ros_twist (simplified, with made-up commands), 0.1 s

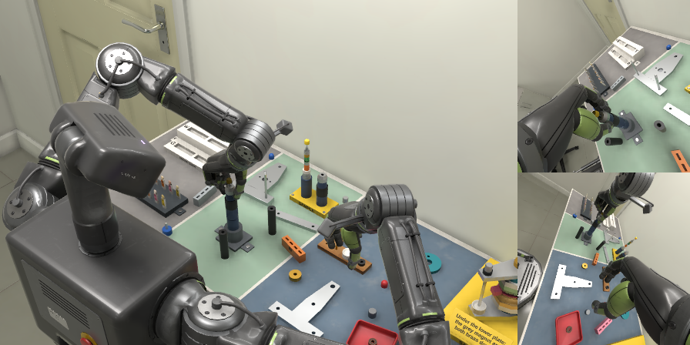R 377 -233 1003, 0 0 -100, 46 89 0, 46, tips 15 17 124, 24 77 125, 7 77 126, -10 40 66, -21 39 60. L 431 98 949, -1 -1 -100, -14 -99 1, 16, tips 16 -30 124, 24 -60 125, 7 -62 125, -10 -40 65, -22 -39 59. Base. Camera -405 -712 1926, 59 51 -62, 63 -77 -3

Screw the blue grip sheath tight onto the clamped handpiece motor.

right_twist: {linear: {x: 0.000, y: 0.000, z: 0.000}, angular: {x: 0.00, y: 0.00, z: 0.00}}
right_gripper: {position: 0.046}
right_thumb: {thumb_x: 0.000, thumb_y: 0.000, thumb_z: 0.000}
right_index: {index_x: 0.000, index_y: 0.000, index_z: 0.000}
right_middle: {middle_x: 0.000, middle_y: 0.000, middle_z: 0.000}
right_ring: {ring_x: 0.000, ring_y: 0.000, ring_z: 0.000}
right_little: {little_x: 0.000, little_y: 0.000, little_z: 0.000}
left_twist: {linear: {x: -0.003, y: 0.001, z: 0.002}, angular: {x: -0.01, y: -0.03, z: -1.62}}
left_gripper: {position: 0.000}
left_thumb: {thumb_x: 0.000, thumb_y: 0.000, thumb_z: 0.000}
left_index: {index_x: 0.000, index_y: 0.000, index_z: 0.000}
left_middle: {middle_x: -0.005, middle_y: 0.014, middle_z: -0.003}
left_ring: {ring_x: 0.000, ring_y: 0.000, ring_z: 0.000}
left_little: {little_x: 0.000, little_y: 0.000, little_z: 0.000}
cmd_vel: {linear: {x: 0.000, y: 0.000}, angular: {z: 0.00}}
